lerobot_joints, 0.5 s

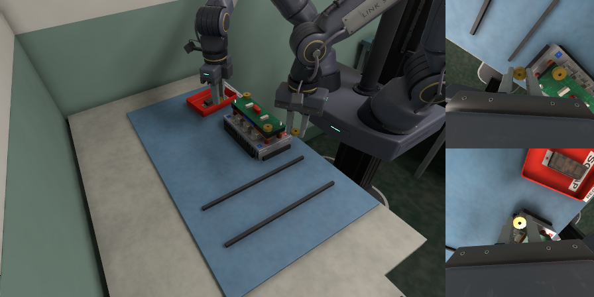R joints 12 33 32 96 -40 67 -86, 474 -165 112, 0 0 -100, -85 -53 0, 22. L joints -43 27 -23 110 -11 53 61, 392 88 111, 0 0 -100, 54 -84 0, 22. Torso joints 453. Base. Camera 804 458 551, -34 -65 -68, -85 52 -6
{"right_j1.pos": 11.8, "right_j2.pos": 32.9, "right_j3.pos": 31.6, "right_j4.pos": 96.4, "right_j5.pos": -39.6, "right_j6.pos": 66.9, "right_j7.pos": -86.0, "right_grip.pos": 20, "left_j1.pos": -43.0, "left_j2.pos": 26.9, "left_j3.pos": -23.0, "left_j4.pos": 110.2, "left_j5.pos": -10.8, "left_j6.pos": 52.9, "left_j7.pos": 61.2, "left_grip.pos": 20, "t1.pos": 453.2, "forward.pos": 0.0, "left.pos": 0.0, "turn_left.pos": 0.0}

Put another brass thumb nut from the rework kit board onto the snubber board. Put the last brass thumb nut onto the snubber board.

{"right_j1.pos": 18.2, "right_j2.pos": 31.8, "right_j3.pos": 46.2, "right_j4.pos": 100.8, "right_j5.pos": -43.2, "right_j6.pos": 72.4, "right_j7.pos": -136.0, "right_grip.pos": 0, "left_j1.pos": -57.8, "left_j2.pos": 31.5, "left_j3.pos": -34.9, "left_j4.pos": 105.0, "left_j5.pos": -0.8, "left_j6.pos": 57.3, "left_j7.pos": 116.9, "left_grip.pos": 0, "t1.pos": 453.0, "forward.pos": 0.0, "left.pos": -0.1, "turn_left.pos": 0.0}
